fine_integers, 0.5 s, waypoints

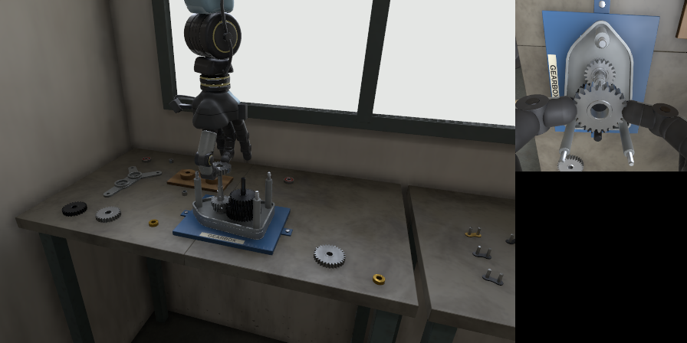R 522 293 137, 2 0 -100, 83 56 1, 41, tips 0 -34 158, 30 100 175, 0 30 160, -30 100 175. Camera 147 -300 463, 57 70 -43, 78 -63 1
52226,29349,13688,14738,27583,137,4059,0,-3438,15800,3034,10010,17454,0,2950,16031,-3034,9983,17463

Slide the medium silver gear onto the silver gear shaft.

52258,29409,11784,14738,27611,154,2629,0,-2506,15456,3034,9974,17472,0,1530,15530,-3034,9948,17482
